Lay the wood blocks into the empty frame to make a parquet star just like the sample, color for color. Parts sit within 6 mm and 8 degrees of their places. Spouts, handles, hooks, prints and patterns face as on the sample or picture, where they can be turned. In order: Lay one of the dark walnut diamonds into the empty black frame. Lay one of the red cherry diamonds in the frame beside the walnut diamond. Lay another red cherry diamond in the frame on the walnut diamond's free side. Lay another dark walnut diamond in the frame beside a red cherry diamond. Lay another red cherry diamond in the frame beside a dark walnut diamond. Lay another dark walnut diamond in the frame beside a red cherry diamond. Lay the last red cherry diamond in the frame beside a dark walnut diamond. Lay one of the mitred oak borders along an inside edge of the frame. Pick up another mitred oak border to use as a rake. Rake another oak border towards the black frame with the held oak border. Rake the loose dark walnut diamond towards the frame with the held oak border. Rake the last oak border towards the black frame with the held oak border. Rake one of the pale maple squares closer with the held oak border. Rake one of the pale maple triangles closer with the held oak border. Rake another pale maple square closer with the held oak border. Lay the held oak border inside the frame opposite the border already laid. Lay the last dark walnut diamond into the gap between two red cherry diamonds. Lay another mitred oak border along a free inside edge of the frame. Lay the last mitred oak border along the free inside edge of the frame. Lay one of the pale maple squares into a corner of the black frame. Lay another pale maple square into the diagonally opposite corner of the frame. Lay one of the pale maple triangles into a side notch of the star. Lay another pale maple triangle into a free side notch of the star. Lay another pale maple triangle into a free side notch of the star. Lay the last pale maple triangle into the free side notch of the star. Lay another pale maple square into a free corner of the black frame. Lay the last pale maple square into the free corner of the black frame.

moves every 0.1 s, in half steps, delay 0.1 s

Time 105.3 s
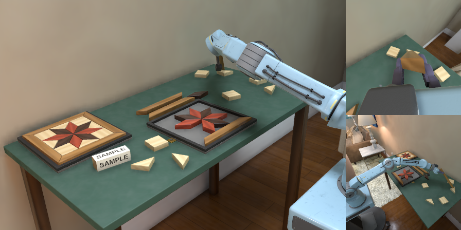C527 R540621660502533594596472508029e559600533

R509510530515502504500
R506506518509502502500
R505502507
R502502501503500500500
hold
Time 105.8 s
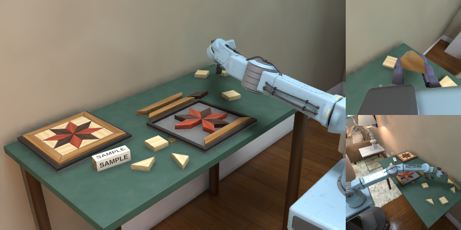C527 R542624668503521598596474503029e564613539

hold
R500502503496500499500
R498506506494500498500
R499510504
R500516503498500499500
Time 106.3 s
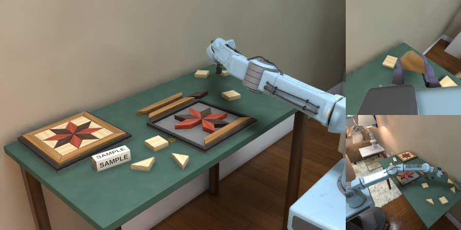C527 R542624668503523597596473503029e566613541

R499518502
R502520501
R500516500
R500508497500500500500
R502500494498500499500
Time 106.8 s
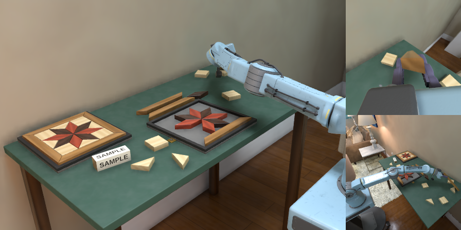C527 R542629669503524597596473504029e566616541

R502494488496500499500
R505492484494502498500
R506492479493500497500
R506490477490500497500
R509490473490500497500
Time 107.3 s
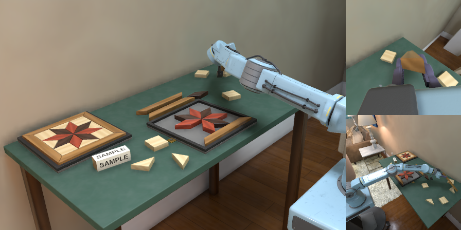C527 R543628665504529596596471505029e561607536

R507492472490500497500
R507490472488500496500
R508488471488500496500
R509488469488500496500
R509490466485500496500
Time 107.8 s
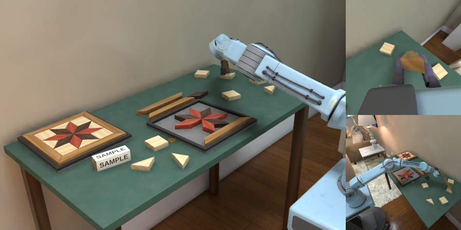C527 R545626658505538592595469508029e559597531

R508490465485500496500
R508490465485500496500
R509490466485500496500
R511490468484500495500
R508490468485500493500
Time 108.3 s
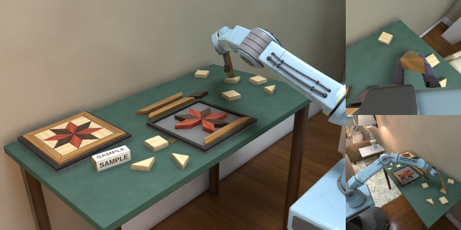C527 R548623648506551586594467512029e559584525

R508492468487500494500
R508494468485500496500e501474483
R511492470485500496500
R510494472488500496500
R507496472488500496500
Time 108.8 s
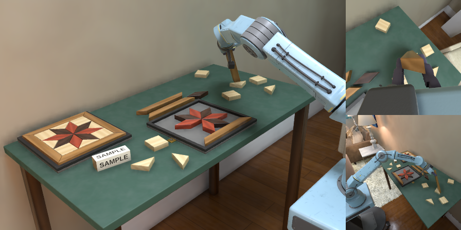C527 R550621639509563577592465518029e560574520

R506496474488500496500
R509496476490500497500
R508496478490500497500
R505496481490500497500
R504500483491500498500
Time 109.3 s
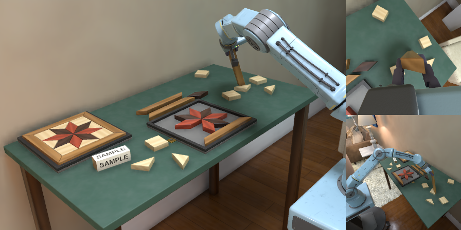C527 R552620632511570571591464521029e562570517

R505500484494500498500
R506496487494500498500
R502492494
R500488500
R499478502
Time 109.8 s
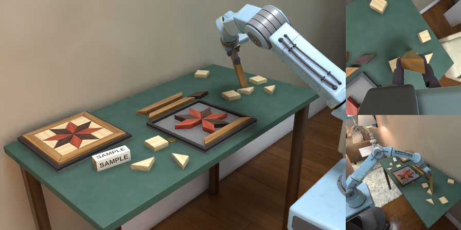C527 R553619629512574566590464524029e563567516

R500472503
R500476503
R499484502
R499490502
hold
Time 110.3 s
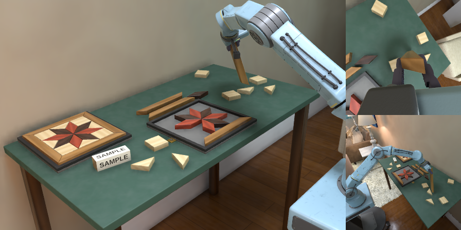C527 R553614629512574566590464524029e564566516

hold
hold
R495500493498498499500
R490498487496496499500
R479496478493492499500
R472494467490488497500
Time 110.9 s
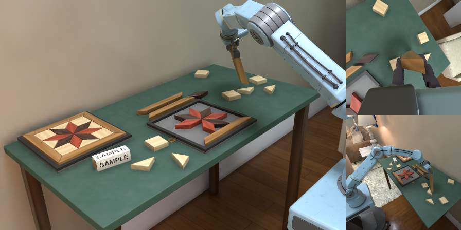C527 R552614628511575565590464525029e564565516

R461494453484482495500
R454490442481478495500
R453488437479478494500
R453488434478476492500
R457494435479476491500
